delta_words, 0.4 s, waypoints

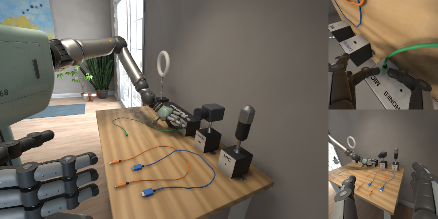R -144 152 194, 64 7 77, 77 -4 -63, 126, tips 0 -75 145, 23 74 147, 0 74 147, -23 74 147. L 106 384 750, 76 59 -29, -28 69 67, 14, tips 0 18 129, 23 -82 143, 0 -14 131, -23 -82 143. Base. Camera 426, 2 35 93, 100 -6 0

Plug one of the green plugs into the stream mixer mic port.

R right 1 L left 3 down 5 near 3 tipaway 0 open 9t500504500i500481488m500494500r500482489 B500500500
